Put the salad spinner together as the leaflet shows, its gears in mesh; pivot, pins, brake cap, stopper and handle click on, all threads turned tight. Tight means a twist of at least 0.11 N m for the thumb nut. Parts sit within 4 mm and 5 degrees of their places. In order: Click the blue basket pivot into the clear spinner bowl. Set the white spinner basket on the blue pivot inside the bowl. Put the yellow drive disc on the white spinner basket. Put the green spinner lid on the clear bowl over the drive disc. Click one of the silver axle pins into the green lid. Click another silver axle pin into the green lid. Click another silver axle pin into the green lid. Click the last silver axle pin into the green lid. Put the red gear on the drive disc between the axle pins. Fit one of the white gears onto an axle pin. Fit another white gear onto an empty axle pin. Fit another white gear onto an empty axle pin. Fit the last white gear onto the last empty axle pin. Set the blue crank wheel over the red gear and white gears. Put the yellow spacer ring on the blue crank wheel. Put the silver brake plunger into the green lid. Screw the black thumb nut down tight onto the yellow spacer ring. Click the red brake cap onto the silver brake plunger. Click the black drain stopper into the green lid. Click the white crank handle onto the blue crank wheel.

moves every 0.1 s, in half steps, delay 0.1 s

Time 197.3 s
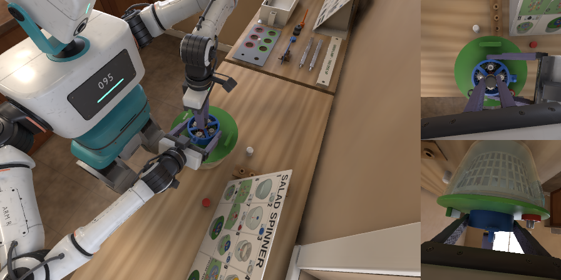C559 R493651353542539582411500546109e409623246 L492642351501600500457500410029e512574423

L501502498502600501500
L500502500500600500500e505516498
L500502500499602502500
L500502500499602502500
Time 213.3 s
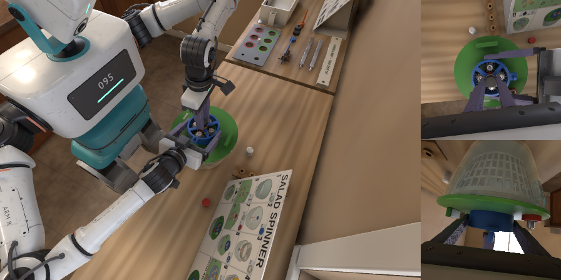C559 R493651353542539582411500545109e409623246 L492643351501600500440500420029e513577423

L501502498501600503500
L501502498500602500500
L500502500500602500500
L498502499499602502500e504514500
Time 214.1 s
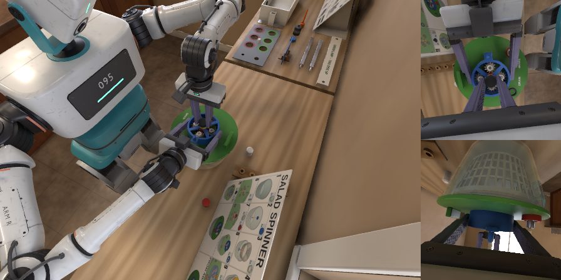C559 R493651353542539582411500545109e409623246 L492643351500600500419500559029e515585422

L498502499500600500500
L498502499502602501500
L498502499501602503500
L498502499499602502500e503514499
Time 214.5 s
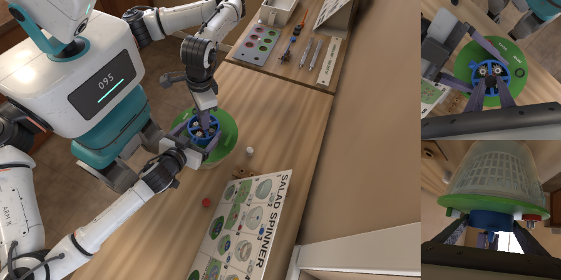C559 R493651353542539582411500546109e410623246 L493643351501600500474500597029e516587421

L498502499499602502500
L498502499500602500500
L498502499500602500500e502510496
L497502501502602501500
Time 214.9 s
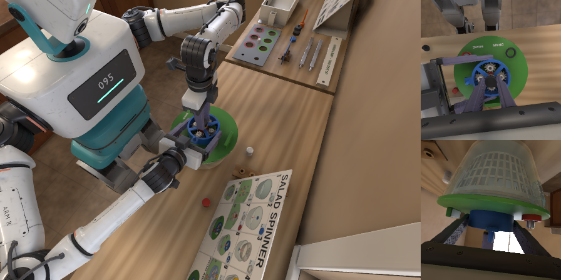C559 R493651353542539582411500546109e410623246 L492643350501600500558500581029e517590420

L499502502501602503500
L499502502501602503500
L499502502500602500500e501508498
L500502500500602500500
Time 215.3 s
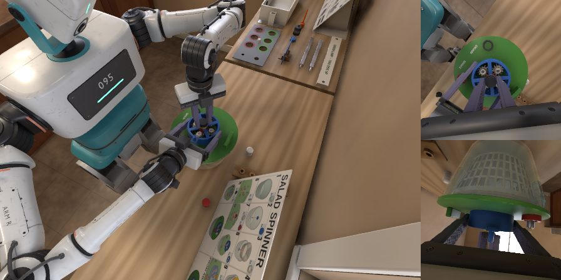C559 R493651353542539582411500546109e410623246 L492643350500600500599500516029e517593419

L500502500502578501500
L500502500502536501500
hold
L500502500499500502500
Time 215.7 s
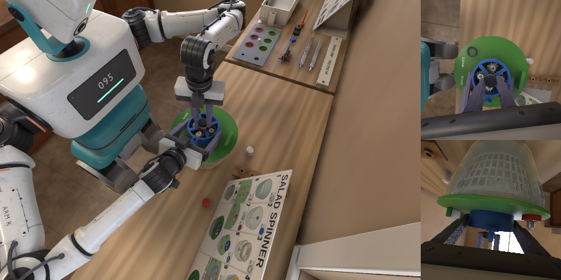C559 R493651353542539582411500545109e410623246 L492643350501600500598500481029e517594419

hold
hold
L499502502500500500509
hold
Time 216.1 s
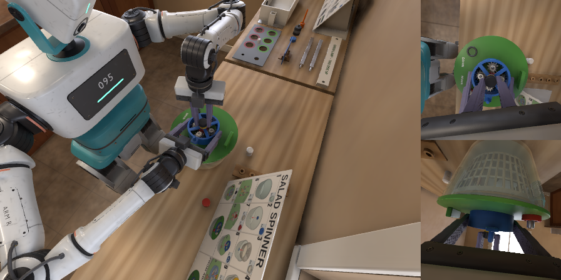C559 R493651353542539582411500546109e410623246 L492643350500600500598500481029e517595419

hold
hold
hold
L503500499
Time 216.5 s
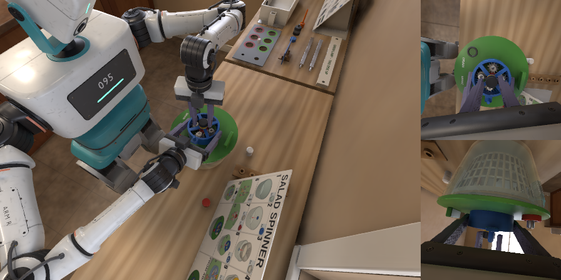C559 R493651353542539582411500546109e410623246 L492643351500600500598500481038e517595419

L503500499500476500500
L503500499500434500500
L500500500500408500500
L500500500500400500500e498486504
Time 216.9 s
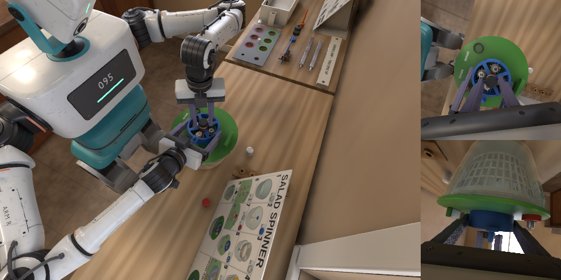C559 R493651353542539582411500546109e409623246 L492643351500600500599500514038e517594419

L502500501500398500500
L503500499500398500500e498482505
L501500498500400500500
L500500500500400500500
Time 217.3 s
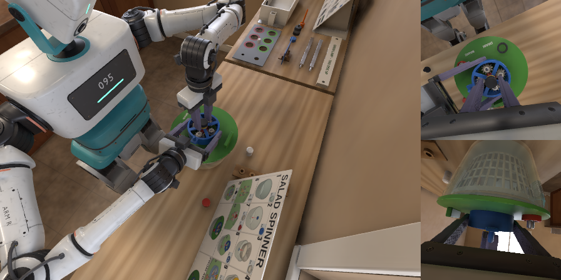C559 R493651353542539582411500546109e409623246 L492643351500600500561500580038e517591420

L500500500500398500500
L502500501500398500500e497480507
L502502501500398500500
L501502498500398500500
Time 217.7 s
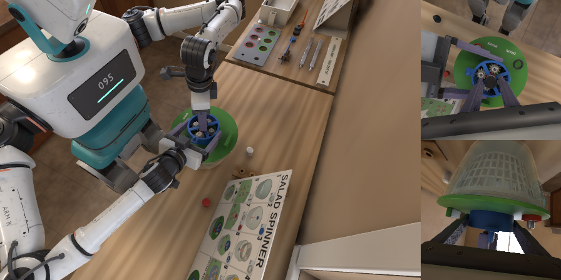C559 R493651353542539582411500546109e409623246 L492643351500600500487500599038e516588421

L501500498500400500500
L502500501500400500500e496482505
L502500501500398500500
L500500500500398500500
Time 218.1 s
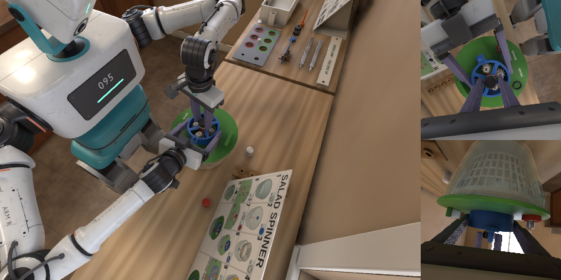C559 R493651353542539582411500546109e409623246 L492643351500600500415500553038e515584422

L501500498500398500500
L502502501500398500500e496484505
L502500501500398500500
L500500500500400500500e494480504
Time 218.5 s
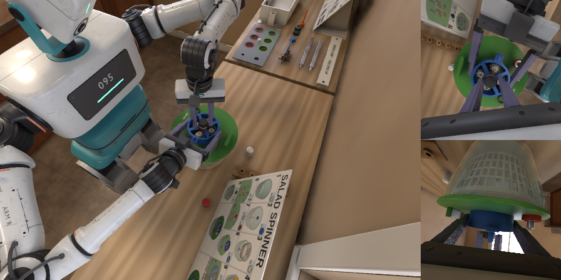C559 R493651353542539582411500546109e409623246 L492643351500600500401500487038e515581422

L501500498500400500500
L500502500500398500500
L502502501500398500500e493480506
L502500501499400502500
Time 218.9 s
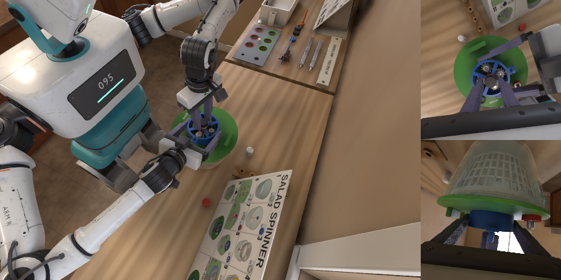C559 R493651353542538582411500546109e409623246 L492643351500600500447501415038e513576423

L501500498500400500500
L501500498500398500500
L500500500500398500500e490476502
L502500501500398500500
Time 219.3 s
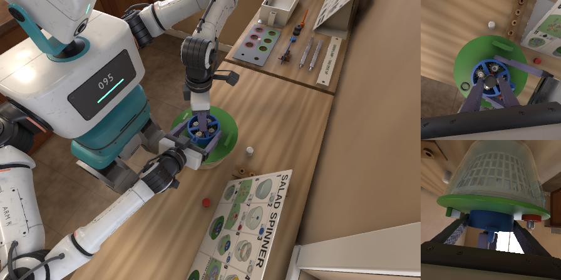C559 R493651353542539582411500546109e409623246 L492643351500600500522500402038e511572423

L500500500500422500500
L501500498498464499500
hold
L502502501500500500500
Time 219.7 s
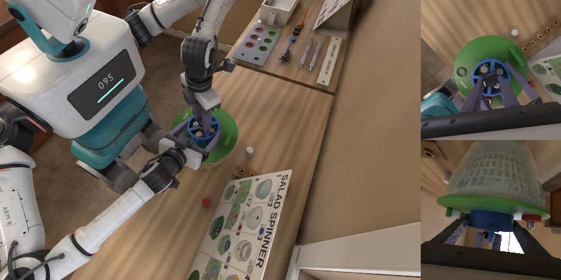C559 R493651353542539582411500546109e409623246 L492643350500600500555500416038e510570423

L502502501500500500497
hold
hold
hold
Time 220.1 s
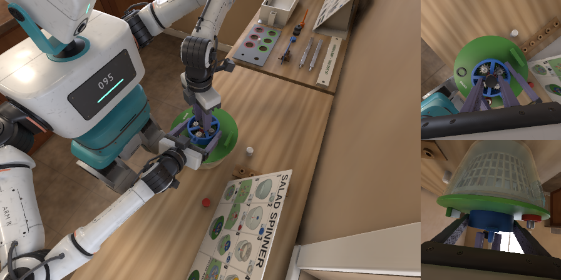C559 R493651353542539582411500546109e409623246 L492643350500600500555499416038e510570423

hold
hold
L500500500502502501497
hold
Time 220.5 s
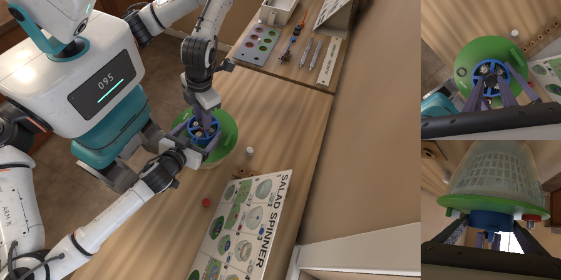C559 R493651353542539582411500546109e409623246 L492643351500600500554500416032e510570423

L500500500500500500497
hold
L502502501500500500497
hold
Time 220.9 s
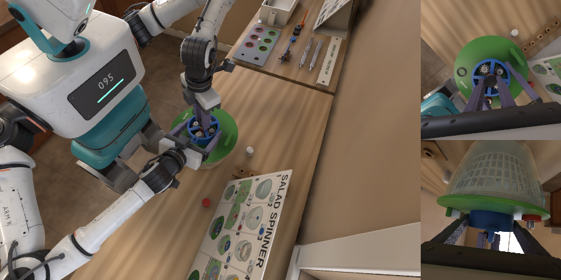C559 R493651353542539582411500546109e409623246 L492643350500600500554500416029e510570423

L502502501500522500500
L502502501500564500500
L502502501500592500500e506516501
L500502500500600500500
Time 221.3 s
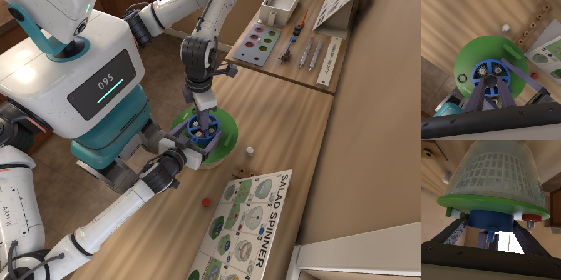C559 R493651353542538582411500546109e409623246 L492643351500600500515500401029e511572423

L500502500500602500500
L501502498499602502500e507518499
L501502498499602502500
L501502498500602500500
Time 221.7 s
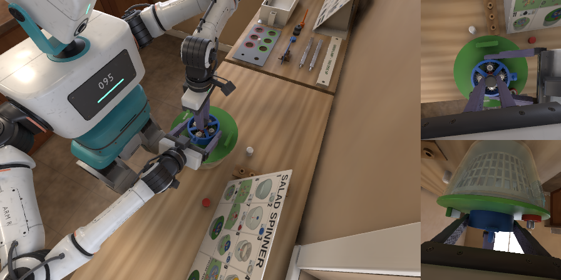C559 R493651353542539582411500546109e409623246 L492643351500600500449500414029e513576423

L501502498500602500500
L501502498500602500500e505514498
L501502498500600500500
L501502498500600500500
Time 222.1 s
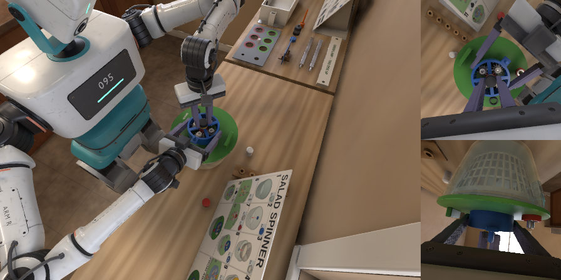C559 R493651353542539582411500546109e409623246 L492643351500600500401501484029e514580422

L501502498499602502500
L499502497499602502500e503514497
L499502497500602500500
L498502499500602500500
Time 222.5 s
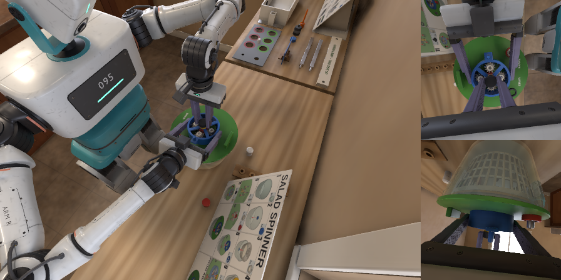C559 R493651353542539582411500546109e409623246 L493643351501600500419500558029e515584421

L498502499499602502500
L498502499499602502500e503512499
L498502499500602500500
L498502499500602500500
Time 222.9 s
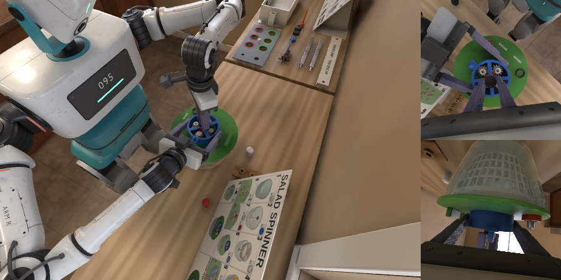C559 R493651353542539582411500545109e409623246 L492643351500600500474500597029e516587421

L498502499499602502500
L500502500499602502500e501512498
R501516498 L500502500500602500500
L500502500500602500500
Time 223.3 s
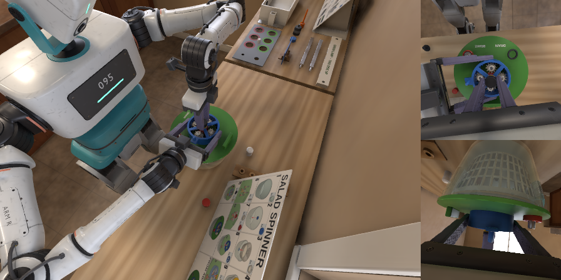C559 R493651353542539582411500545109e410623247 L492643351500600500557500582030e517591420

L500502500500604500500
L503502499500604500500e502510496
L501502498500602500500
L500502500500602500500
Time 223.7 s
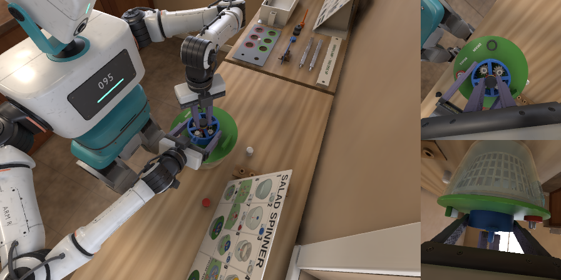C559 R493651353541539582411500545109e410623247 L492644351500600500598500518030e517594419

L500502500500580500500
L500500500500538500500
hold
hold
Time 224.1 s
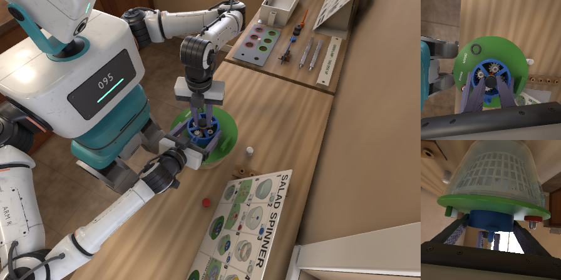C559 R493651353541539582411500545109e410623247 L492644351501600500598499482029e517595419

L501500498499464502500e498488504
L501500498499426502500
L500500500500412500500
L500500500500410500500
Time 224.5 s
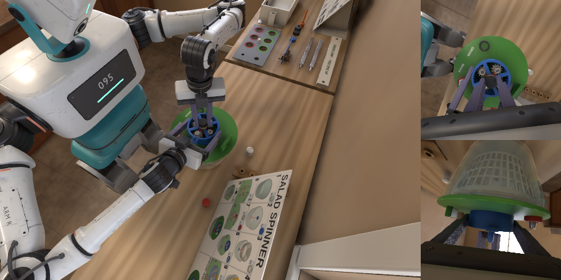C559 R493651353542539582411500545109e410623246 L492644351500600500596500527029e517593420

L501500498500412500500
L503500499499418502500e498484505
L502500501499450502500
L500500500500482500500
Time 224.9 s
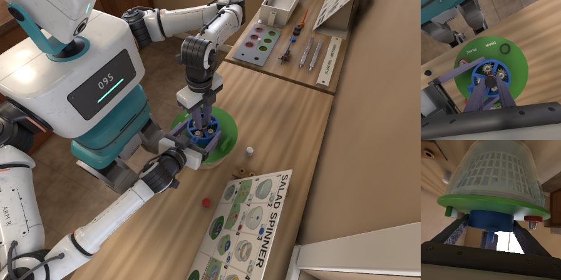C559 R493651353542539582411500545109e409623246 L492644351500600500569500573029e517591420

hold
hold
L503500499500502500513
hold
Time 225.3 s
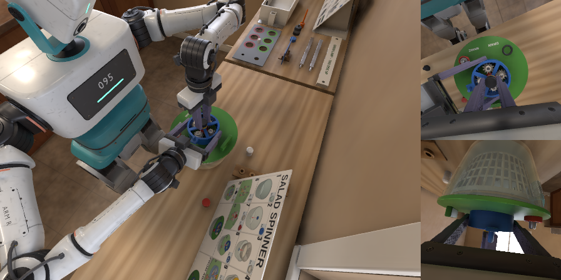C559 R493651353542539582411500546109e409623246 L492644351500600500566500575029e517591420

hold
hold
hold
L500502500
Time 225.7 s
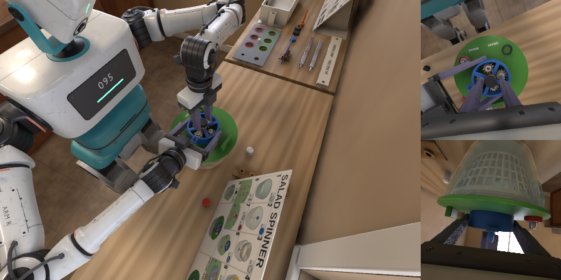C559 R493651353542539582411500546109e409623246 L492643350500600500567500575042e517591420

hold
R501510498
R501504498497500503519
R501502498
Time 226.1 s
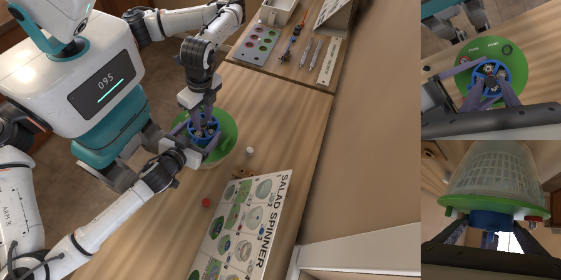C559 R493651353542539582411500546109e409623246 L492644350500600500567500575042e517591420

hold
hold
R500498500
R500482500
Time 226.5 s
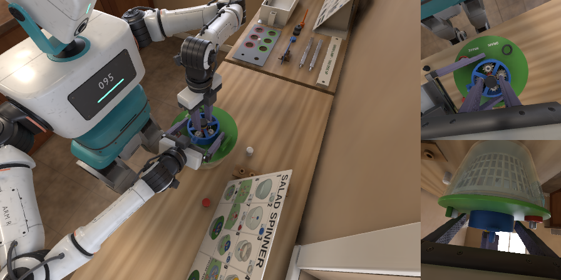C559 R493651352542540582411500546128e410622246 L492644350500600500567500575042e517591420

R498464499498500499460
R496448494498500499460
R491440487499498502460
R480444471496496505500
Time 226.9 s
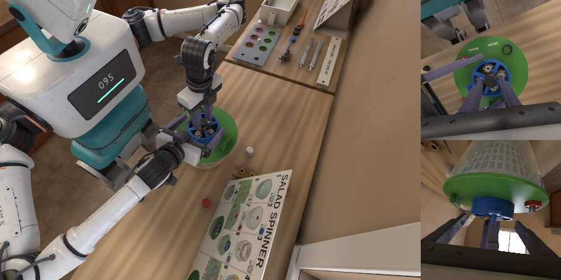C559 R492640351541541581411500545111e410616245 L492644350500600500567500575042e517591420

R469454457491494505460 L500498500
R457464441487490505460e457460478 L500482500
R447472428481488507460e452464480 L500464496500500500510
R442482421478486510460e450472484 L499458478e494464480
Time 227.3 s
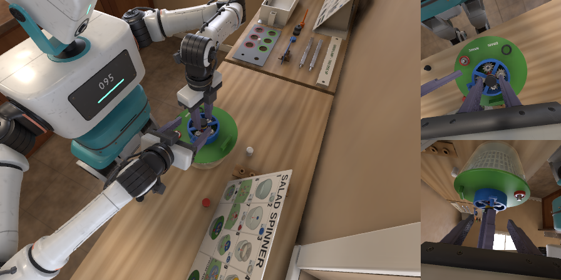C559 R483631338534551579408500540088e400608240 L492640350500600500567500575042e516589419

R440492415476484509460e453472487 L503462455e490454460
R437498412475484511471 L504480429e488468435
R435500411474482510500 L505496408
R435504411472482509500 L504510399
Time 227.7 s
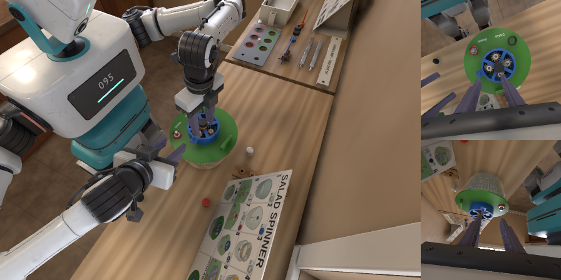C559 R471630322523566572405500530048e392604238 L493635338500600500567500575052e515582411

R434508413470482508500 L503520398
R432508414468482507500 L503530402
R432510412468482507500e463480499 L503540407e472514421
R432510412469482506500e459482499 L503552416e473518435
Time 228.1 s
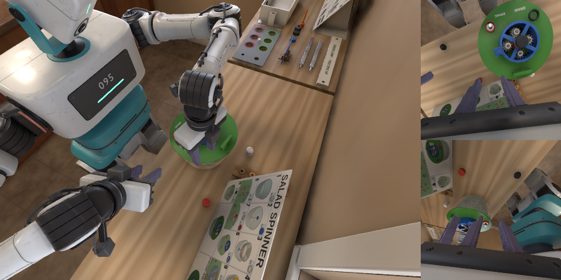C559 R454631300509583555401500515042e381599237 L493641314500600501567499575052e508585386

R432510414472482505500e453488501 L503564427
R431510416472484503500 L503576440
R431512416472484503500 L505586452
R434514419477486503500 L502594466
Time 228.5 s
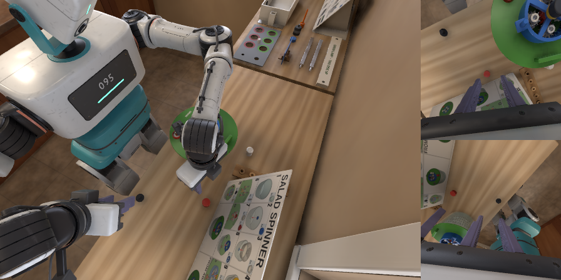C559 R438633281502593537400501503042e369597238 L494657300500600501567500575052e503593374

R437516425479488502500 L502594477
R447520438484490501500 L500582485
R460522453488494501500 L501566494
R475522469493496501500 L501548498
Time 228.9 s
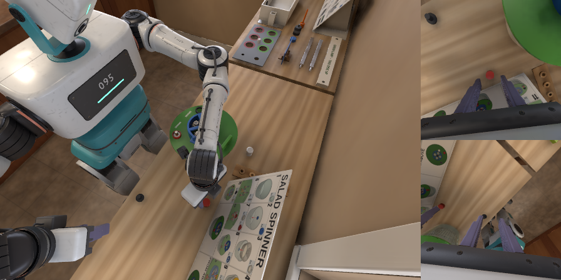C559 R428637268499596527400500496042e360599240 L494673296500600500567500574052e501601371

R486520483496498500500 L500534500
R494512493 L500518500
R498504499
hold
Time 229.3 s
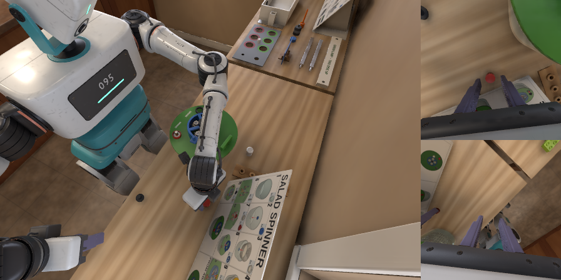C559 R425640265499597524400500495042e355600241 L494680296500600500567500574052e501606371

hold
L498516499
L496534500
L496538498
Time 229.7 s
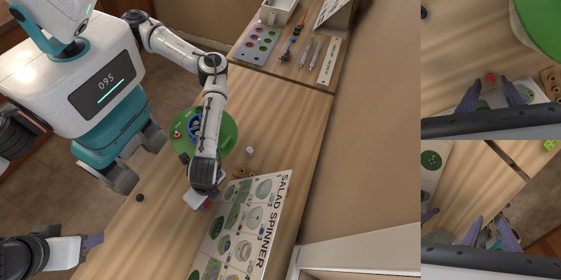C559 R425640265499597524400500495042e355600241 L493683296500600500567500575052e501608371

L500530500
L500516500
hold
L500500500
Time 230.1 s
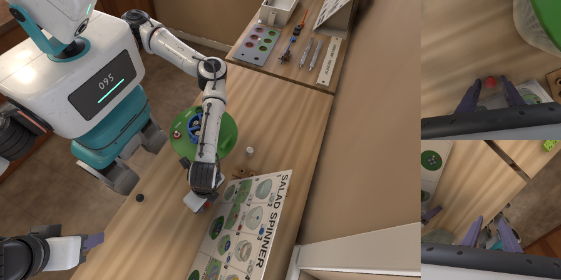C559 R425640265499597524400500495042e355600241 L493687296500600500567500575052e500610370

L500500500500500500460
L500500500500500500460
L500500500500500500460
hold
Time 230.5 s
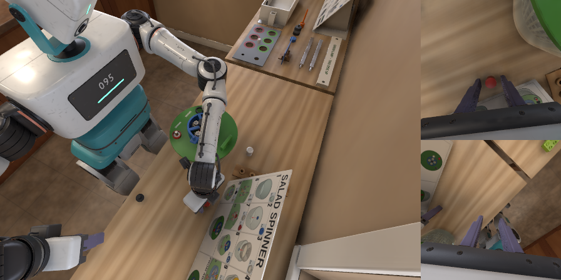C559 R425640265499597524400500495042e355600241 L493687296500600500567500575052e500610370

L500500500500500500460
L500500500500500500471
hold
hold
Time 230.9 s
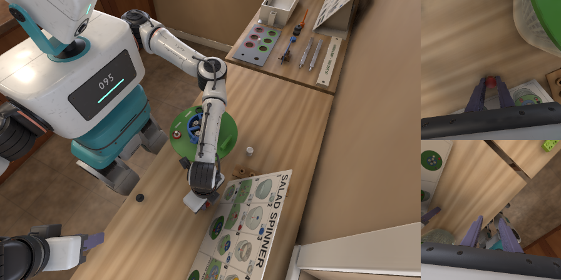C559 R425640265499597524400500495042e355600241 L493687296500600500567500575027e500610370

hold
hold
L500480500
L499456502
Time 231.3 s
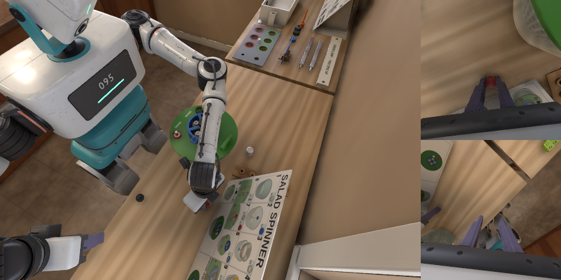C559 R425640265499597524400500495042e355600241 L493686296500600500567500575027e500609371

L498432504
L498416505e508452506
L494406513e508444512
Re502500501 L489402519
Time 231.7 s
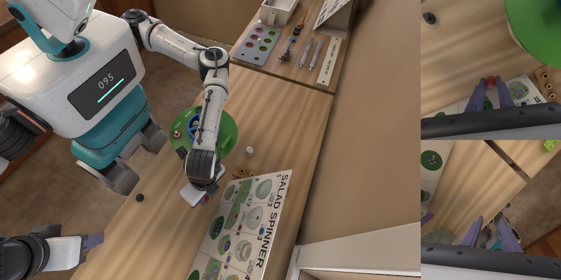C559 R425640265499597524400500495042e355600241 L493668298500600499567500575027e502599373

L488402527
L483406536
L478418547
L474428552
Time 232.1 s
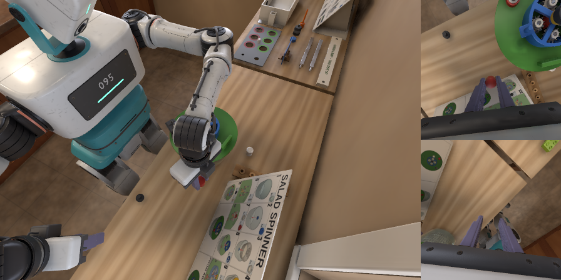C559 R425640265499597524400500495042e355599241 L489647306501600499567500574027e505589379

L469440563
L465450572
L462462579e519476555
L459472585e518480557
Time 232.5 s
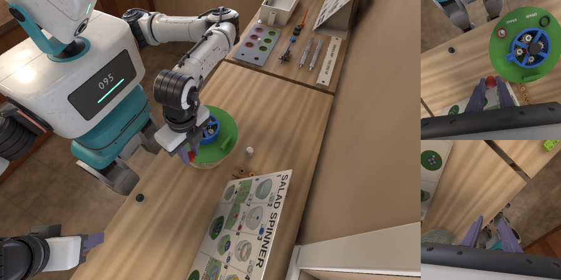C559 R425640265499597524400500495042e355599241 L481635321501600499567500574027e509583390

L458484588e518492557
L458496588e516496556
L461514581
L467532568
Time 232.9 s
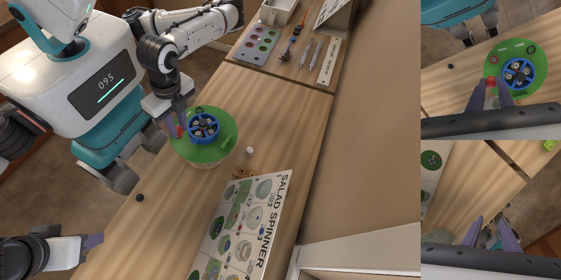C559 R425640265499597524400500495042e355599241 L474634338501600499567500574027e512581400

L477546545
L487552525
L493544510
L497530503
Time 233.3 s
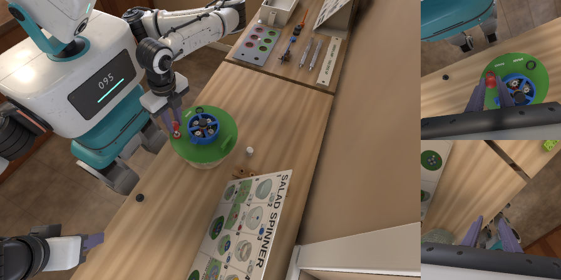C559 R425640265499597524400500495042e355599241 L469644347500600500567500575027e515587406

L500514500
hold
hold
L499510497
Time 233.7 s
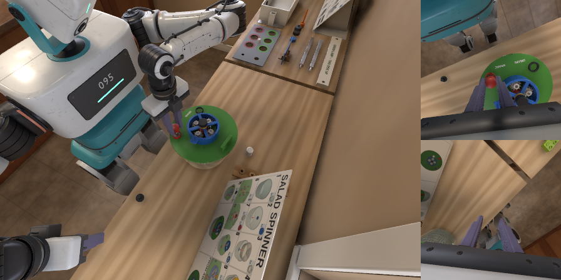C559 R425640265499597524400500495042e355599241 L469646347500600500567500575027e515588406

L499520497
L499522497
L498518499
L500510500
